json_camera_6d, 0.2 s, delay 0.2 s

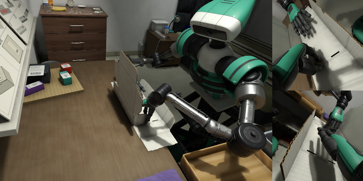R -11 35 1099, 6 95 32, 33 28 -90, 26, tips 56 104 74, 27 144 97, 4 146 110, -18 138 104, -39 123 85. L 43 140 906, -15 91 39, 41 42 -81, 27, tips 14 -34 125, 20 -46 120, 5 -107 124, -13 -107 121, -28 -103 103. Base. Camera 1402, 11 -82 -56
{"right": {"position": [-0.011, 0.035, 1.099], "rotation": [0.943, -0.155, 0.296, 0.329, 0.283, -0.901], "gripper": 0.026, "thumb": [0.056, 0.104, 0.074], "index": [0.027, 0.144, 0.097], "middle": [0.004, 0.146, 0.110], "ring": [-0.018, 0.138, 0.104], "little": [-0.039, 0.123, 0.085]}, "left": {"position": [0.043, 0.140, 0.906], "rotation": [0.899, -0.035, 0.436, 0.409, 0.418, -0.811], "gripper": 0.027, "thumb": [0.014, -0.034, 0.125], "index": [0.020, -0.046, 0.120], "middle": [0.005, -0.107, 0.124], "ring": [-0.013, -0.107, 0.121], "little": [-0.028, -0.103, 0.103]}, "base": [0.000, 0.000, 0.000]}

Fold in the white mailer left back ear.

{"right": {"position": [-0.039, -0.040, 1.097], "rotation": [0.969, -0.037, 0.245, 0.243, 0.338, -0.909], "gripper": 0.030, "thumb": [0.056, 0.104, 0.074], "index": [0.027, 0.144, 0.097], "middle": [0.005, 0.153, 0.103], "ring": [-0.018, 0.144, 0.098], "little": [-0.039, 0.123, 0.085]}, "left": {"position": [0.044, 0.145, 0.909], "rotation": [0.901, -0.044, 0.431, 0.415, 0.375, -0.829], "gripper": 0.012, "thumb": [0.017, -0.052, 0.119], "index": [0.020, -0.035, 0.114], "middle": [0.004, -0.107, 0.125], "ring": [-0.013, -0.107, 0.121], "little": [-0.028, -0.105, 0.102]}, "base": [0.000, 0.000, 0.000]}
